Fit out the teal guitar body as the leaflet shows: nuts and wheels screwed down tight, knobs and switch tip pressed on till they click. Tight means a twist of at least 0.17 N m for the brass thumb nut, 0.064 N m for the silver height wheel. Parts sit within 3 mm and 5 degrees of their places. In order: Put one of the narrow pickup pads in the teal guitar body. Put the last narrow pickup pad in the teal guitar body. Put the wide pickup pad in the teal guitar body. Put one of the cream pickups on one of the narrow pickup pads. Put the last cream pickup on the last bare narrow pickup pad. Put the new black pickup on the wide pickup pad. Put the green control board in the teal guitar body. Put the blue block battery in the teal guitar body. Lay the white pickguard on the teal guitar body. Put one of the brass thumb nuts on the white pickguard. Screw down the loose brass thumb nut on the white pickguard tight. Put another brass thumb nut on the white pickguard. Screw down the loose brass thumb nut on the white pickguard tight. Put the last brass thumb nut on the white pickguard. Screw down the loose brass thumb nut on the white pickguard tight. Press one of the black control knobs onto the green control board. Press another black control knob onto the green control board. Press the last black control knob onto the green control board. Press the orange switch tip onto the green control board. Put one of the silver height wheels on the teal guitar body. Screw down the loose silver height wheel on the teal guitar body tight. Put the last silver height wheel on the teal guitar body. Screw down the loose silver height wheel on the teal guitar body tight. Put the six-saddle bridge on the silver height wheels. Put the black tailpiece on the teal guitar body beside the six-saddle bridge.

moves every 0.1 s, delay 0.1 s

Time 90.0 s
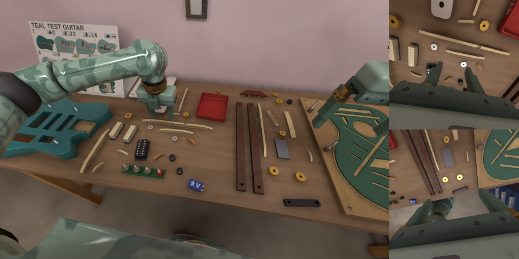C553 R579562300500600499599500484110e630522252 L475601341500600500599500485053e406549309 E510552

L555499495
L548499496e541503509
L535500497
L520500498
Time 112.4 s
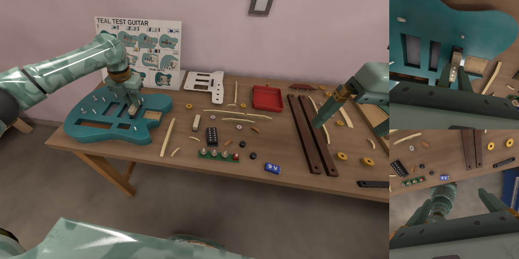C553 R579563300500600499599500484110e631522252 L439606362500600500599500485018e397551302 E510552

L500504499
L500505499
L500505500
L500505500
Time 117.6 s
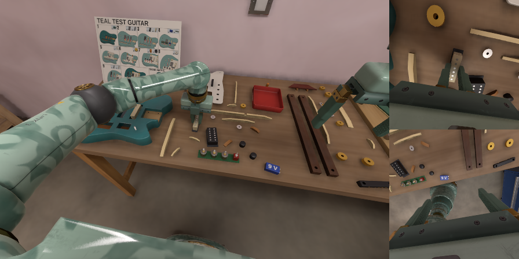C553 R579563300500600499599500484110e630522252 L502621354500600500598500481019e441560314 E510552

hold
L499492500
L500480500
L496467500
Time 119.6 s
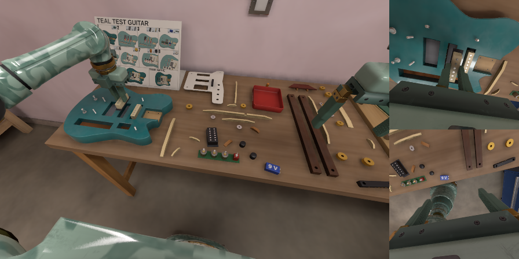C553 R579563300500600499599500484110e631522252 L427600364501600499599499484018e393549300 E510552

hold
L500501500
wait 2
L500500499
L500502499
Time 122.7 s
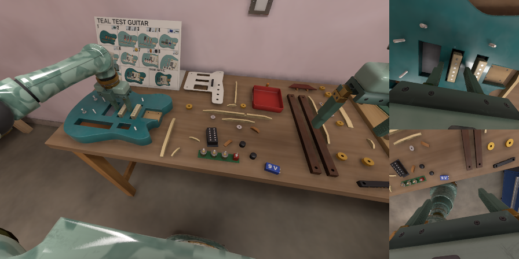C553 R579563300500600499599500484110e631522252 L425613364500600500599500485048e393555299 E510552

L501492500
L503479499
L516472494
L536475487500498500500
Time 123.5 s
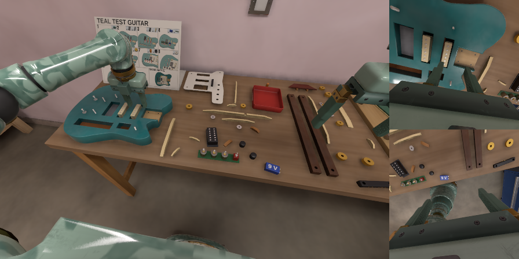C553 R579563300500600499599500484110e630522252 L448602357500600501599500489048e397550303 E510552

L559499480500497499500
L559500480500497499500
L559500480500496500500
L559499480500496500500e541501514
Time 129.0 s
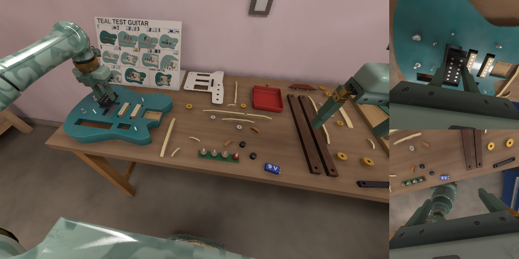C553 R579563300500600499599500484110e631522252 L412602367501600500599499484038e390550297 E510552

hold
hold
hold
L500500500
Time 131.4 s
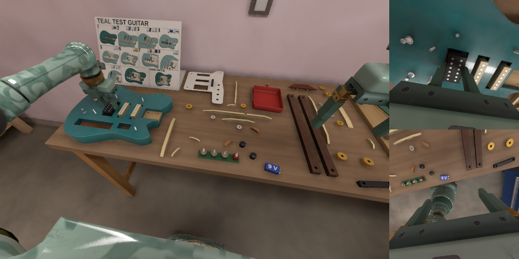C553 R579563300500600499599500484110e631522252 L411614367500600500599500484038e391555297 E510552

hold
L500499499500500500519
hold
hold
hold
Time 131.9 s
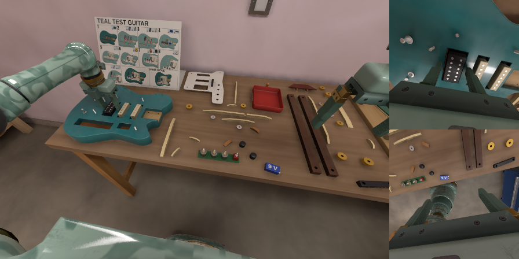C553 R579563300500600499599500484110e630522252 L411613367500600501599500485057e390555297 E510552

L501492499
L503480498
L514473493
L532474484
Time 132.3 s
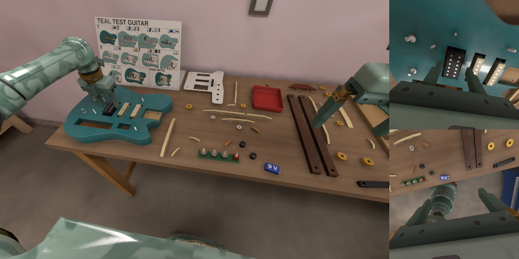C553 R579563300500600499599500484110e631522252 L412610366500600501599500484057e390553296 E510552

L546482477
L552492474
L555497474
L556499473
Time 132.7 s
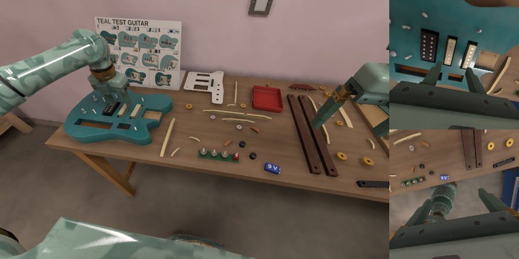C553 R579563300500600499599500484110e630522252 L429602358500600501599501484057e389550297 E510552

L556500472
L556500472499499499500
L556500473
L555500474
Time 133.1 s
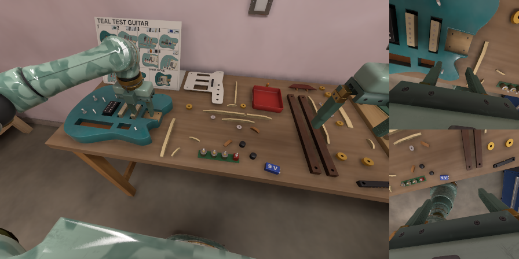C553 R579563300500600499599500484110e630522252 L455602346500600501599500485057e395550302 E510552

L555500473
L555500473
L554500473e539501517
L555499473e543500516
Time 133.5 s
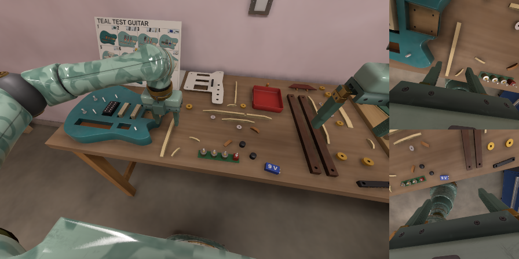C553 R579563300500600499599500484110e630522252 L479602335500600500599500485057e408550310 E510552

L554499474500499500500e545500513
L555499474
L553500474
L552501474
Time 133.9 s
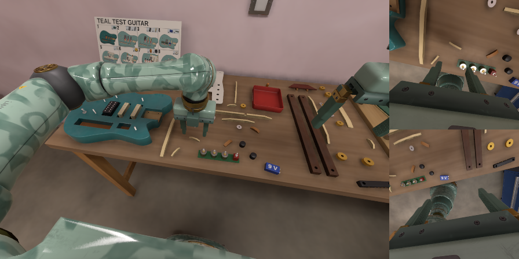C553 R579563300500600499599500484110e630522252 L500601325499600500599501486057e428549316 E510552

L544504479
L531507485e529508498
L517506491
L506503497
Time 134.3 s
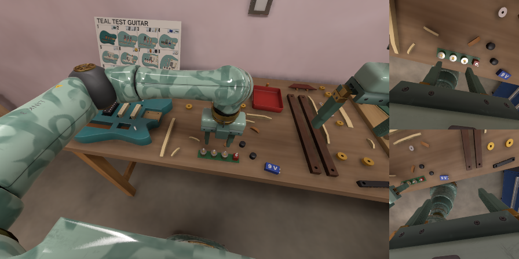C553 R579563300500600499599500484110e630522252 L519603316499600500599501486057e446549317 E510552

hold
L500500500
hold
L501504500
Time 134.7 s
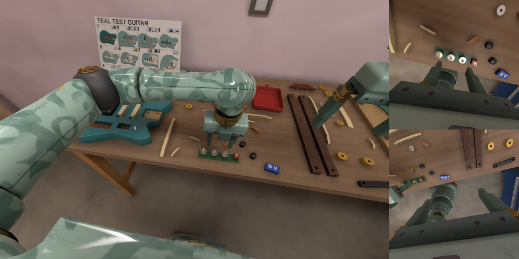C553 R579562300500600499599500484110e630522252 L520604315500600500599500486057e448550316 E510552

L503511500
L505519500
L505524500
L503524500
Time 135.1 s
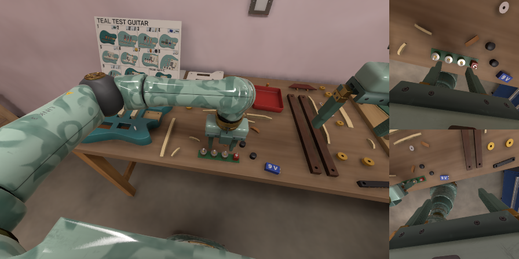C553 R579562300500600499599500484110e630522252 L522610316500600500599500486057e449554316 E510552

L501520499
L499512499
L499505499
hold
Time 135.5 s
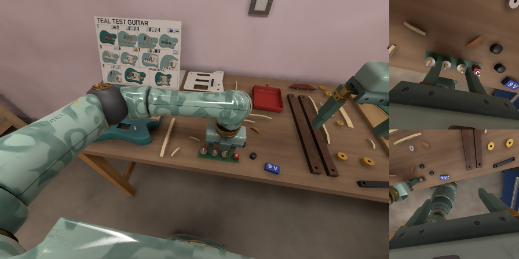C553 R579562300500600499599500484110e630522252 L522617316500600500599500486057e450559314 E510552

L500499500
L500499500
hold
L500500499500500500460
L500499499500500500460
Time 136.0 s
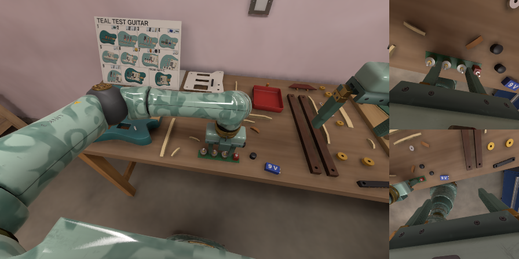C553 R579562300500600499599500484110e630522252 L522617316500600500599500486056e450559314 E510552

L500499500500500500460
L500500500500500500490
L500498500500500500490
L500486500500500500490
L498471500
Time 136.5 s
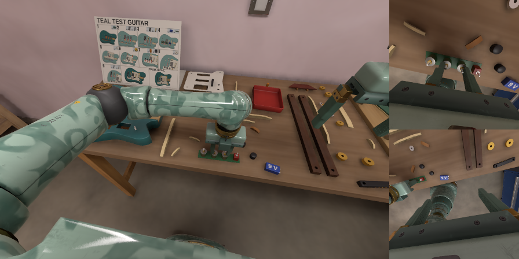C553 R579562300500600499599500484110e630522252 L522617316500600500599500486043e450559314 E510552

L490457502e489474507
L479452505
L463461509499501500500
L450475512
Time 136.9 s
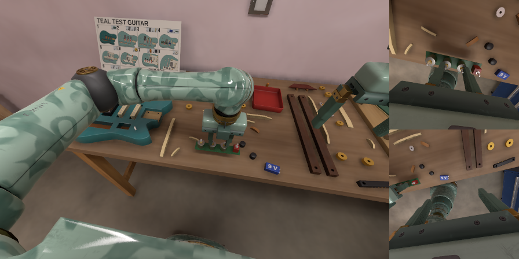C553 R579563300500600499599500484110e630522252 L518601317501600501599500486043e445549317 E510552

L442488515e443496496
L440496515
L440500514
L439500515
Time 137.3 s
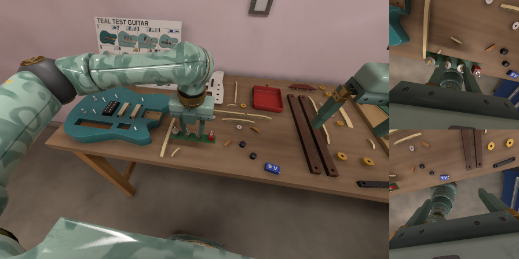C553 R579563300500600499599500484110e631522252 L499595322501600500599499485043e423546315 E510552

L439500515
L440500515e453504476
L439500515500501500500
L440501514
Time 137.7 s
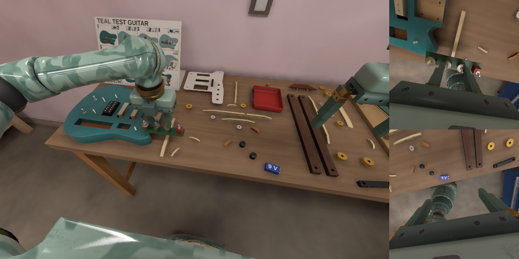C553 R579563300500600499599500484110e631522252 L470595329501600500599499485043e401546306 E510552

L439500515
L440500515
L440500515
L440500515
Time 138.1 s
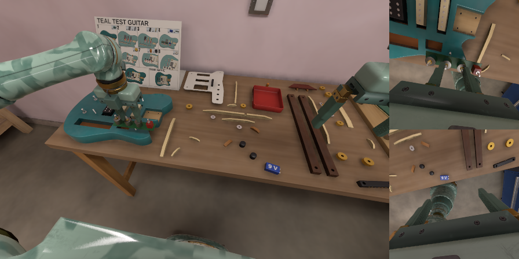C553 R579563300500600499599500484110e631522252 L447595334501600500599499484043e384546293 E510552

L440500515500500501500
L441500514
L442502514
L445505513
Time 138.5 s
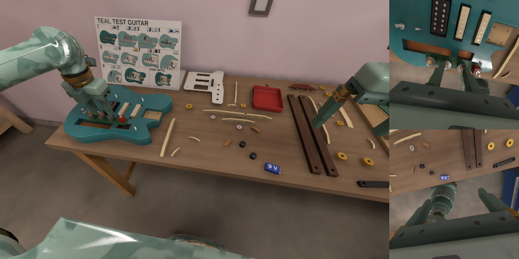C553 R579563300500600499599500484110e631522252 L422595341501600499599499484043e376544282 E510552

L461510510
L478514506
L492510502
hold
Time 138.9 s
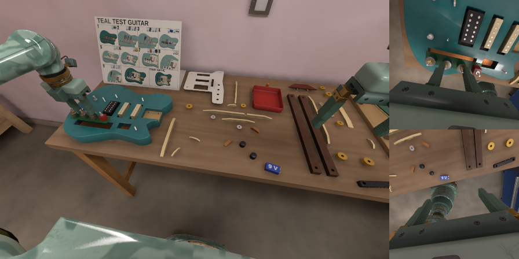C553 R579563300500600499599500484110e631522252 L401599346501600499599499484043e373545278 E510552

L500500499
hold
hold
L501501500
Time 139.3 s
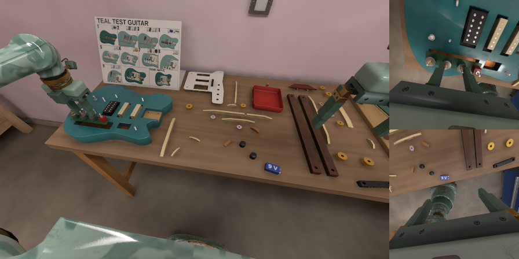C553 R579563300500600499599500484110e631522252 L400601346500600500599500484043e373545278 E510552

L501504499
L500505499
L500505499
L500505499
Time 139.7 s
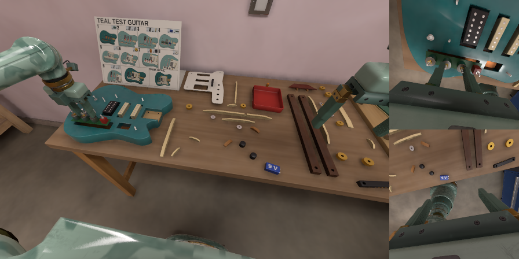C553 R579563300500600499599500484110e631522252 L401602346500600500599500484043e373545278 E510552

L500505499
L500505499
L500505499500500501500
L500505499
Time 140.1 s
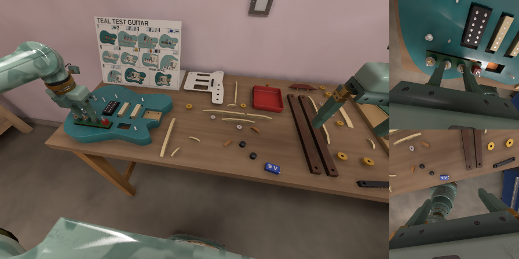C553 R579563300500600499599500484110e631522252 L401605345500600500599500484043e373546278 E510552

L501505500
L500504500
L500504500
L500505499
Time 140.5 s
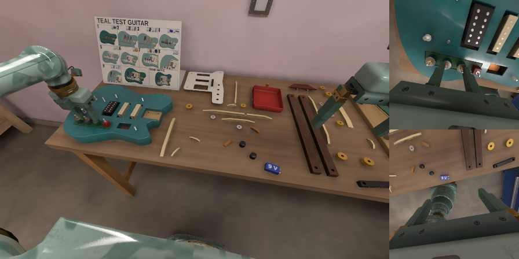C553 R579563300500600499599500484110e631522252 L401607345500600500599500484043e374547278 E510552

L500505499
L500505500
L500505500
L500505499
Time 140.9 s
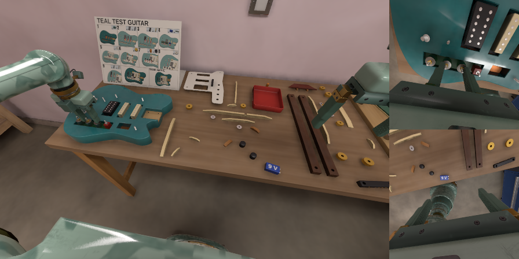C553 R579563300500600499599500484110e631522252 L401610345500600500599500484043e374547278 E510552

L500505499
L500505500
L500504500
L500502500
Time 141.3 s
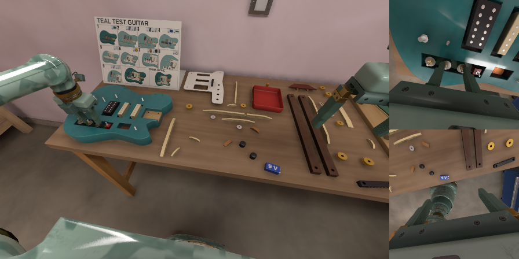C553 R579563300500600499599500484110e631522252 L401612345500600500599500484043e374548278 E510552

L500501499
hold
hold
L500499500500500500500
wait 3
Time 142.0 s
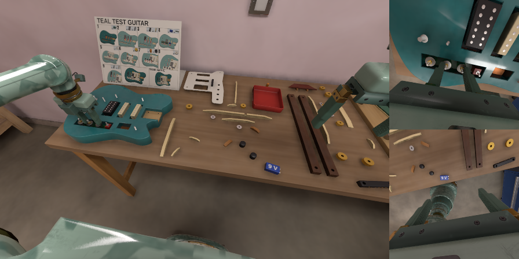C553 R579563300500600499599500484110e631522252 L401612345500600500599500485043e374548278 E510552

L500500500500500500515
L500500500500500500507
hold
hold
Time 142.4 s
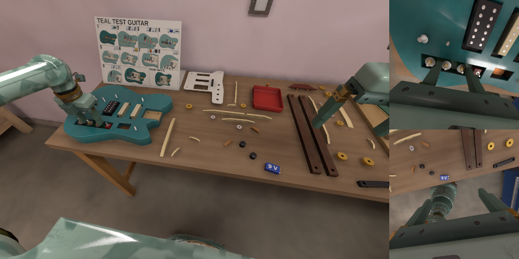C553 R579563300500600499599500484110e631522252 L401613346500600500599500485050e374548278 E510552

L501495499
L503484498
L511476496500504500500
L530476492500511500500
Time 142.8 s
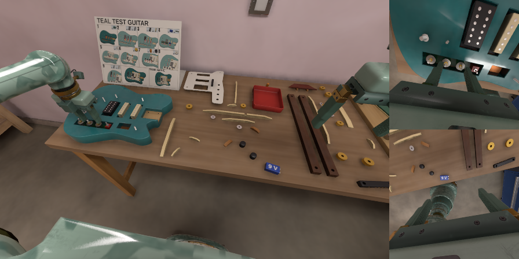C553 R579563300500600499599500484110e631522252 L402608345500600500599500484050e374548278 E510552

L546482488499518500500
L555489486499523500500
L557496485499524499500
L557500485500525499500
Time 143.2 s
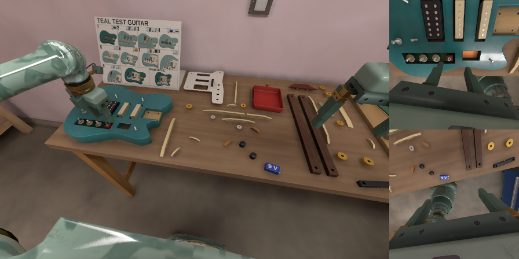C553 R579563300500600499599500484110e630522252 L421602340500600500590500457050e376547282 E510552

L557500485500527500500
L558499485500528500500
L558499485499528500500
L558500485499528499500
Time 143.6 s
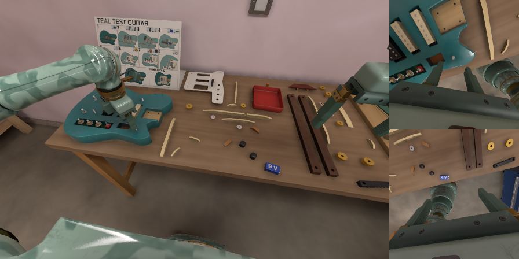C553 R579563300500600499599500484110e631522252 L443602335500600500570501429050e385551292 E510552

L556500486500528499500
L556499485500528499500
L557499485500528500500
L557500485500528500500
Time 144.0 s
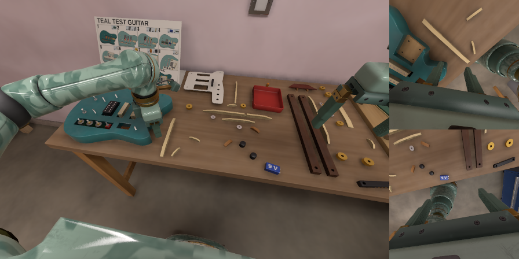C553 R579563300500600499599500484110e631522252 L468602329500600500535500406050e400554304 E510552

L557499486500527499500
L557499485500526499500e551509514
L556500485500524499500e553510510
L555500485500523499500e554508506
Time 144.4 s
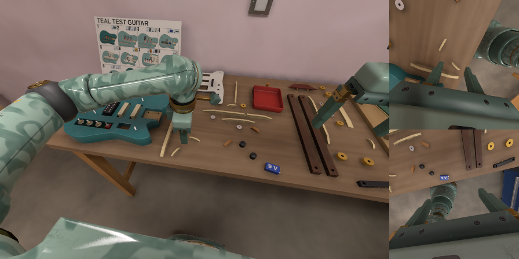C553 R579563300500600499599500484110e630522252 L496601322500600499490499400050e421557313 E510552

L549499487500519500500e549505503
L537499491500512500500
L524500494501507499500
L510500497
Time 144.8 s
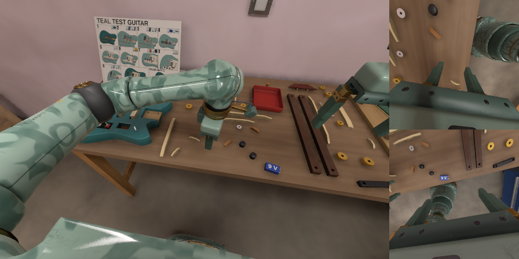C553 R579563300500600499599500484110e630522252 L514601318499600499466499406050e442558315 E510552

L502500499
hold
hold
B500499500
